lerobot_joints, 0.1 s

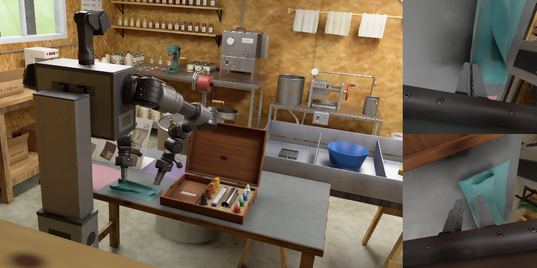R joints 63 28 -106 86 -61 6 61, 369 -175 43, -40 23 -89, -91 3 42, 25. L joints 64 4 -113 73 -56 9 70, 360 11 25, -41 -21 -89, -91 3 42, 2. Torso joints 904. Base. Camera -1246 -895 924, 90 28 -32, 31 -95 6
{"right_j1.pos": 63.5, "right_j2.pos": 27.8, "right_j3.pos": -106.4, "right_j4.pos": 86.3, "right_j5.pos": -60.9, "right_j6.pos": 6.1, "right_j7.pos": 61.0, "right_grip.pos": 23, "left_j1.pos": 63.5, "left_j2.pos": 3.8, "left_j3.pos": -112.7, "left_j4.pos": 72.7, "left_j5.pos": -56.1, "left_j6.pos": 9.2, "left_j7.pos": 70.0, "left_grip.pos": 2, "t1.pos": 903.7, "forward.pos": 0.0, "left.pos": 0.0, "turn_left.pos": 0.0}

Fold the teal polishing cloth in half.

{"right_j1.pos": 64.4, "right_j2.pos": 28.9, "right_j3.pos": -105.7, "right_j4.pos": 91.6, "right_j5.pos": -60.5, "right_j6.pos": 0.4, "right_j7.pos": 64.2, "right_grip.pos": 26, "left_j1.pos": 63.5, "left_j2.pos": 3.8, "left_j3.pos": -112.7, "left_j4.pos": 72.8, "left_j5.pos": -56.1, "left_j6.pos": 9.2, "left_j7.pos": 70.1, "left_grip.pos": 1, "t1.pos": 903.7, "forward.pos": 0.1, "left.pos": 0.0, "turn_left.pos": 0.0}
